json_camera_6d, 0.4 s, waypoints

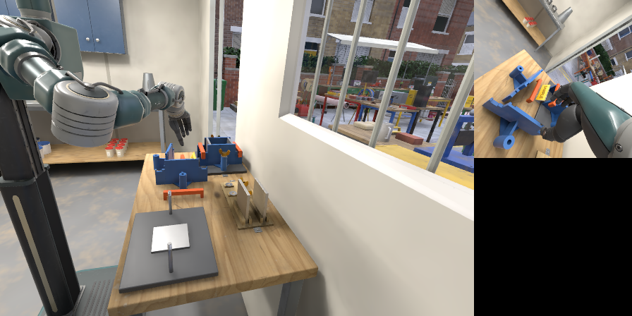R -219 -77 897, 15 85 51, -25 -47 85, 59, tips 15 10 124, 21 83 126, 4 84 125, -12 84 122, -27 87 110. Base. Camera 478, 6 -92 -38
{"arm": {"position": [-0.219, -0.077, 0.897], "rotation": [-0.957, 0.253, -0.143, -0.251, -0.469, 0.847], "gripper": 0.059, "thumb": [0.015, 0.010, 0.124], "index": [0.021, 0.083, 0.126], "middle": [0.004, 0.084, 0.125], "ring": [-0.012, 0.084, 0.122], "little": [-0.027, 0.087, 0.110]}, "base": [0.000, 0.000, 0.000]}

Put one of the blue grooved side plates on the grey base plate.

{"arm": {"position": [-0.221, -0.056, 0.906], "rotation": [-0.969, 0.107, -0.224, -0.248, -0.431, 0.868], "gripper": 0.047, "thumb": [0.015, 0.016, 0.124], "index": [0.021, 0.076, 0.126], "middle": [0.004, 0.076, 0.125], "ring": [-0.012, 0.076, 0.122], "little": [-0.028, 0.084, 0.110]}, "base": [0.000, 0.000, 0.000]}
